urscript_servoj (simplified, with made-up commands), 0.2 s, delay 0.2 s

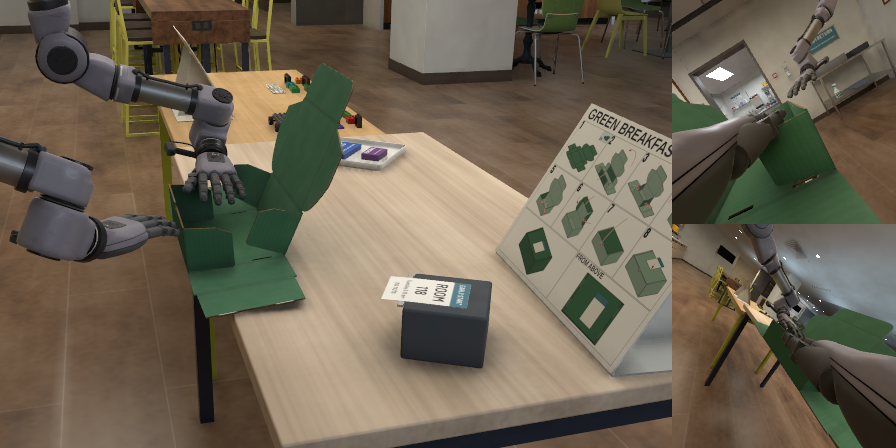R joints -43 13 106 84 -45 -94, 158 -154 829, 19 36 -92, 58 71 40, 30, tips 56 104 74, 30 143 97, 5 153 102, -20 145 97, -44 122 85. L joints 2 4 71 67 -89 -100, 319 111 812, -12 -43 -89, -2 90 -43, 30, tips 56 -103 74, 30 -144 97, 5 -154 101, -20 -145 98, -44 -122 85. Torso joints 628. Base. Camera 157 -1343 1345, 26 90 -35, 96 -28 1
right: servoj([-0.7424, 0.2265, 1.8573, 1.4744, -0.7797, -1.6462])
right: rq_move(177)
right: set_thumb([0.056, 0.104, 0.074])
right: set_index([0.030, 0.143, 0.097])
right: set_middle([0.005, 0.153, 0.102])
right: set_ring([-0.020, 0.145, 0.097])
right: set_little([-0.044, 0.122, 0.085])
left: servoj([0.0417, 0.0782, 1.2404, 1.1676, -1.5453, -1.7434])
left: rq_move(175)
left: set_thumb([0.056, -0.103, 0.074])
left: set_index([0.030, -0.144, 0.097])
left: set_middle([0.005, -0.154, 0.101])
left: set_ring([-0.020, -0.145, 0.098])
left: set_little([-0.044, -0.122, 0.085])
set_torso([0.628])
set_base([0.000, 0.000, 0.0000])

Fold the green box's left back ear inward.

right: servoj([-0.5375, 0.3008, 1.8652, 1.4632, -1.0905, -1.3587])
right: rq_move(176)
right: set_thumb([0.056, 0.103, 0.074])
left: servoj([0.0027, 0.0775, 1.3070, 1.1367, -1.5051, -1.8171])
left: rq_move(172)
left: set_thumb([0.058, -0.102, 0.075])
left: set_index([0.030, -0.143, 0.097])
left: set_ring([-0.020, -0.144, 0.097])
left: set_little([-0.044, -0.123, 0.085])
set_base([0.000, 0.000, -0.0003])
